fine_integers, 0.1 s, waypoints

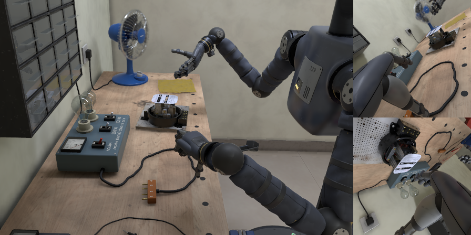R 497 -435 241, 99 -1 -16, -9 79 -61, 96, tips 15 -18 120, 21 112 121, 4 112 122, -13 113 118, -28 108 100. L 471 110 132, 21 -48 -85, -40 75 -52, 96, tips 15 12 123, 24 -105 124, 6 -106 125, -10 -40 67, -22 -39 60. Camera 553 884 646, -5 -89 -45, -100 4 3
49718,-43542,24102,-5643,16607,-4972,9600,1483,-1777,12010,2095,11150,12076,399,11176,12221,-1251,11263,11845,-2784,10786,9983,47140,11031,13154,-6913,28540,-8172,9600,1505,1228,12299,2370,-10539,12434,592,-10614,12531,-978,-4010,6652,-2156,-3870,5995

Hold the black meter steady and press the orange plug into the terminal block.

50821,-41226,22111,-4072,19243,-3351,9600,1493,-1901,11932,2141,11154,12084,441,11204,12214,-1258,11281,11859,-2799,11040,9763,48882,11234,10885,-5293,27738,-5886,9600,1501,1195,12310,2376,-10543,12432,547,-10616,12531,-979,-4013,6632,-2125,-3851,6057
